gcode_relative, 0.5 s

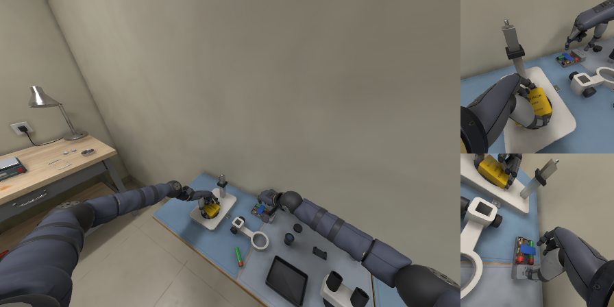R 627 -12 63, 21 -8 -98, 66 75 8, 40, tips 15 9 124, 15 84 125, 6 43 75, -10 40 66, -21 39 60. L 567 235 36, -20 -50 -84, -93 38 0, 42, tips 16 -9 124, 16 -88 127, 6 -45 63, -10 -43 56, -22 -42 51. Camera 135 24 676, 80 23 -55, 27 -96 0

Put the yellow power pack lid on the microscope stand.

T1 G91 G1 X9.2 Y14.5 Z-0.3 A-10.4 B-9.0 C14.3 S39.5
T2 G91 G1 X0.0 Y0.0 Z0.0 A0.0 B0.0 C0.0 S27.4
T2 M100 (thumb) -0.2 -1.1 0.4
T2 M100 (index) -0.5 0.6 -1.2
